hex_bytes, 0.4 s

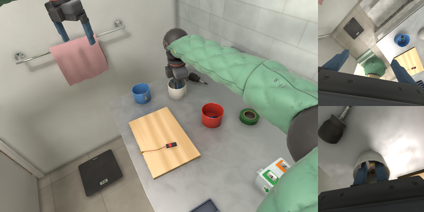R 21 518 603, 0 100 0, 26 0 -97, 21. L -315 272 628, 0 100 0, 92 0 -40, 110. Camera 542, -8 71 70, 99 12 0

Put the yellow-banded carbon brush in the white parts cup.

7E080849680E8137FF824800800800800800800000
